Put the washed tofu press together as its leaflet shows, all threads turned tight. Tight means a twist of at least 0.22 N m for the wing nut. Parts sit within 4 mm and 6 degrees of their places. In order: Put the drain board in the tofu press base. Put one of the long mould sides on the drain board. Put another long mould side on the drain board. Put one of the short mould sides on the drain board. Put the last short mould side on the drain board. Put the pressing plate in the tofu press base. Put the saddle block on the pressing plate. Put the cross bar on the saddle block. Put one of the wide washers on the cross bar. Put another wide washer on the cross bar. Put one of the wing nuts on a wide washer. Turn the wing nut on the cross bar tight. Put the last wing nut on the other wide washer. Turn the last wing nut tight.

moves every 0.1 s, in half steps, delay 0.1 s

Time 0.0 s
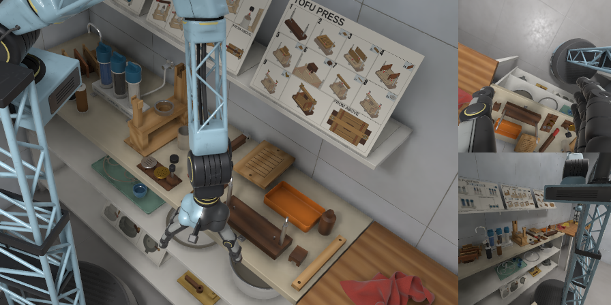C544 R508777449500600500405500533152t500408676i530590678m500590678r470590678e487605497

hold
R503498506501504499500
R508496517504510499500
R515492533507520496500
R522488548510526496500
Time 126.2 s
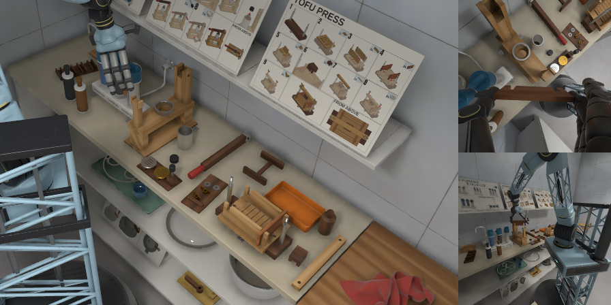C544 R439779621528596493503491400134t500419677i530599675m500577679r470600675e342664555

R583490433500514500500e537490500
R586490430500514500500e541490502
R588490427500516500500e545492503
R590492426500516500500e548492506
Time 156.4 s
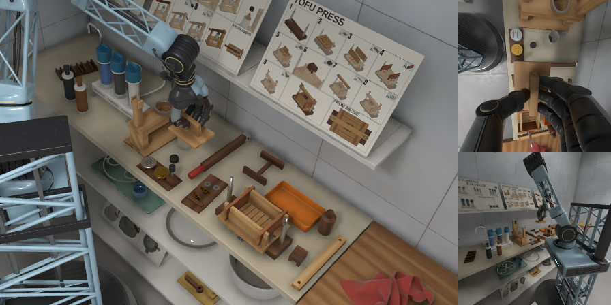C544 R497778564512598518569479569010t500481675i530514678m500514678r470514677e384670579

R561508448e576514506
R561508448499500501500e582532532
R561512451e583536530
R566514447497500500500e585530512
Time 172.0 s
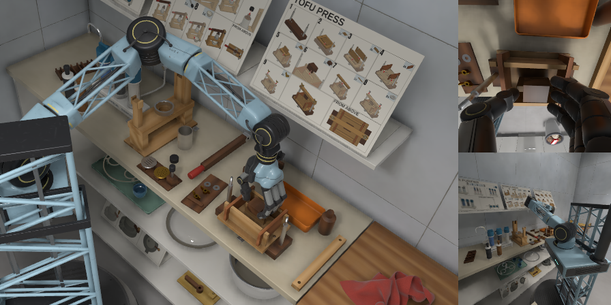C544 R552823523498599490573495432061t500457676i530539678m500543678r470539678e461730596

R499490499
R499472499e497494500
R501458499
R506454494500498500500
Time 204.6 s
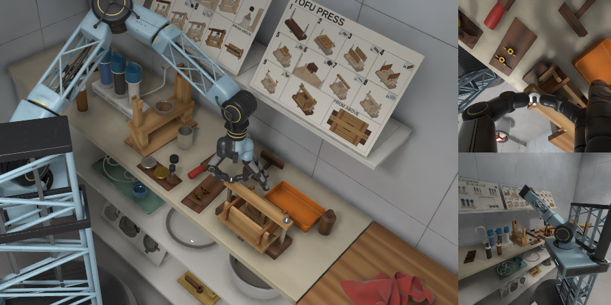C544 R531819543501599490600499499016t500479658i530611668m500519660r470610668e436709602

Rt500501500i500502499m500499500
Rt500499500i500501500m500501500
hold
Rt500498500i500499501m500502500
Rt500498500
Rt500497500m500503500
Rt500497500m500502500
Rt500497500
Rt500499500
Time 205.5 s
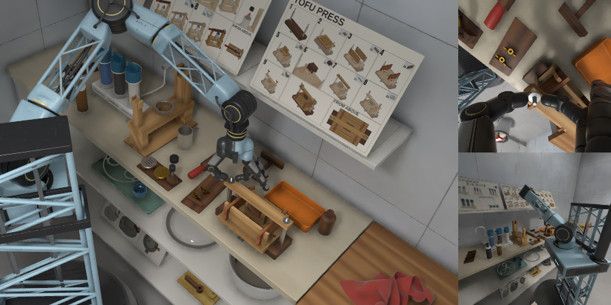C544 R531819543501599490600499499021t500476658i530611668m500522660r470610668e436709602

R500498500
R500484500
R500468500i500501499r500501499e492492500
R500458500i500507495r500507495
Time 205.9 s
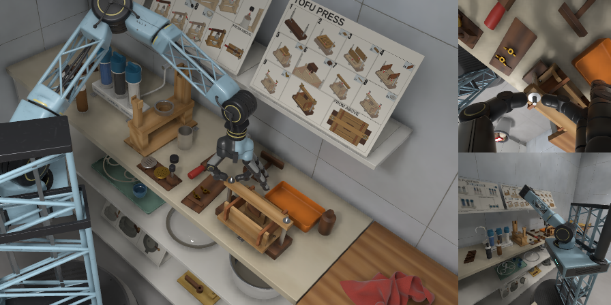C544 R531818543500599489600499499023t500475658i530611668m500522660r470610668e436708602

R500460500i500510492r500511492
R500474500i500510492r500511491
Ri500507494r500508493
Ri500505496
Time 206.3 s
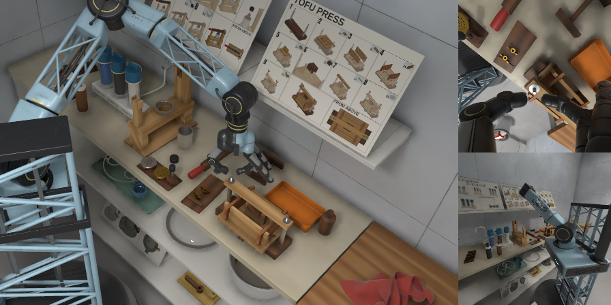C544 R531811543501599490600499499023t500475658i530619662m500522660r470620661e433706602

Rr500505496
hold
R500500500t500498503m500503503
Rt500485513m500517513
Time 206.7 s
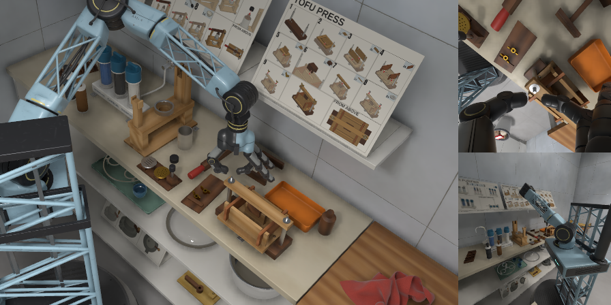C544 R531811543501599490600499499023t500475658i530623658m500522660r470621660e433706601

Rt500460521i500502498m500542520
Rt500444517m500556515r500502498
Rt500449507m500551505
Rt500465498
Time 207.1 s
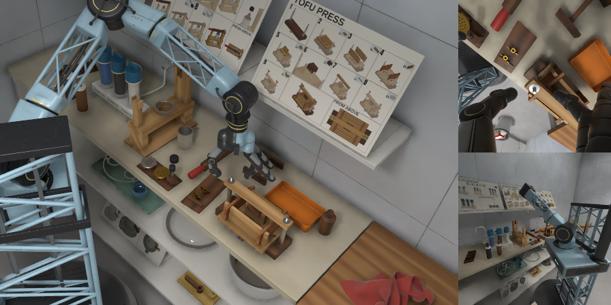C544 R531811543501599490600499499091t500444678i530623659m500559680r470623659e433706602

Rt500482496m500514497r500503497
Rt500491498i500503497m500505499
hold
hold
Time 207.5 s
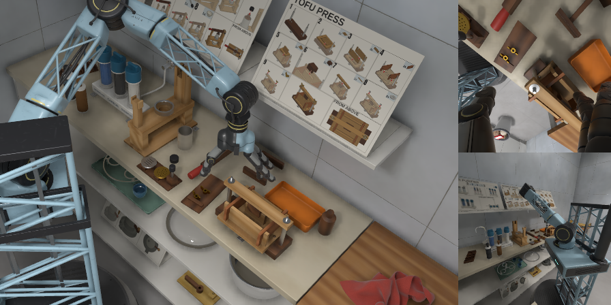C544 R531811543501599490600499499152t500409676i530623659m500590678r470622659e433706602

R489498497501508499500t500503500i500502498m500496500r500503497
R476498493501514499500t500507500m500492500
R461498488501522496500t500510500m500489500
R452498488501528493500t500510499m500489500r500503497e464496518
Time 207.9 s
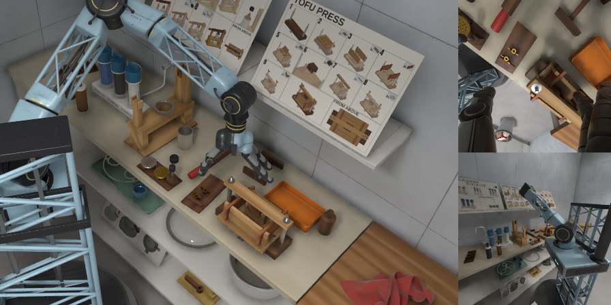C544 R529811542501600490600499494152t500411677i530622660m500586678r470622660e432705602

R448500487501532493500t500509499m500489500
R446504488500532494500t500508499m500490499
R448512487500530494500t500507499m500489499
R449518488500530494500t500507500m500489500e469508522
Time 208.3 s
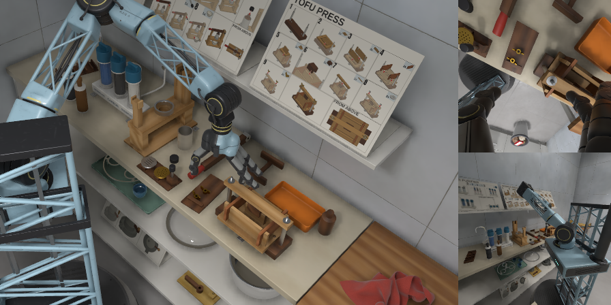C544 R519811540503600491596494474126t500422676i530622660m500572678r470621660e425704605

R448524490500530494500t500507500m500489500e471516525
R449534491500532494500t500508500m500489500
R448542492500532494500t500508500m500488500
R449546494499532496500t500509500m500488500
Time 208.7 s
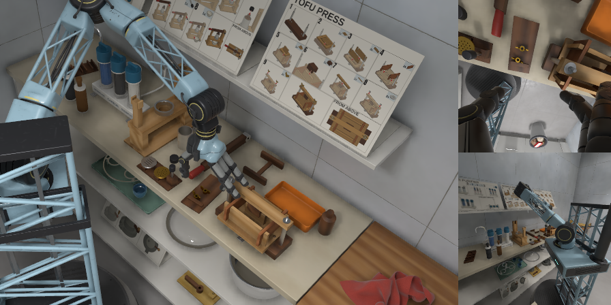C544 R509816537506599490588490453106t500430676i530622660m500559678r470621660e419706610

R451552498499530496500t500509500m500488500e480534531
R453558501499530496500t500509500m500488500e483540534
R450566504499530493500t500509500m500489500e481540532
R449572505499528493500t500510500m500495500e481536530
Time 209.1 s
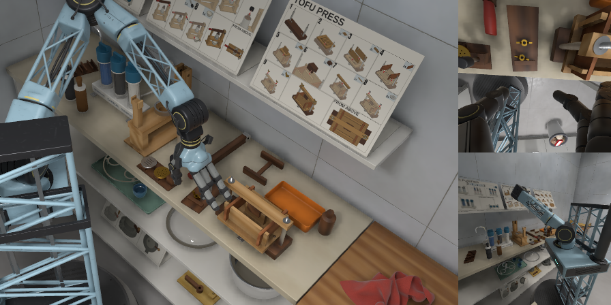C544 R499826537507599488575487435083t500439676i530622660m500545678r470621660e415712616

R449570508499520493500t500510500m500495500e480530525
R457562508501512493500t500509500e483524520
R474544511501506493500t500510500m500498500e487516513
R490528513t500511500e491512508
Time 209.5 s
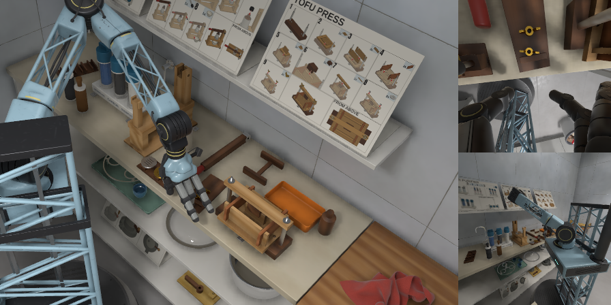C544 R489840538510599487564484425065t500449676i530622660m500539678r470621660e411718621

R500512508t500505499i500502498m500491498r500503497
Rt500501500i500503497m500499500r500504496
Rt500502500
Rt500503500i500505496m500504501r500503497
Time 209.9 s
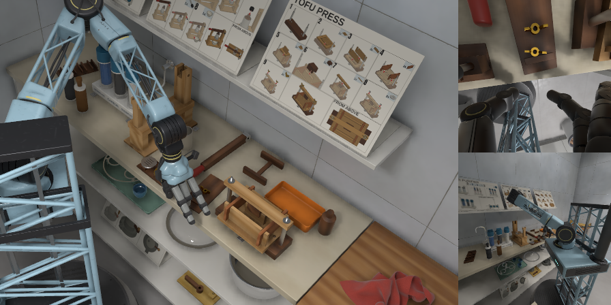C544 R488844540511598487563483424052t500457676i530621660m500533677r470620661e410720622

hold
hold
Ri500501499r500503497
R500500500500502500500r500503497
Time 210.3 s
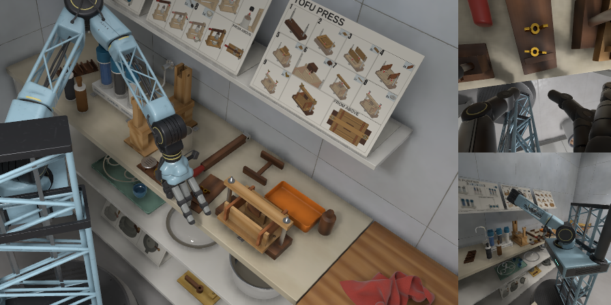C544 R488844540511598487563483424054t500459676i530625657m500537678r470619662e410720622

Rr500503497
Rr500507494
hold
hold
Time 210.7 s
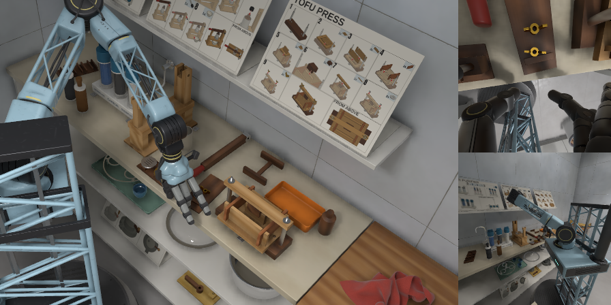C544 R488844540511598487562483423054t500460676i530625657m500537678r470618663e410720622

R513500513500494500500
R524502524500490500500
R535504533500488500500
R536504531500488500500e506512506
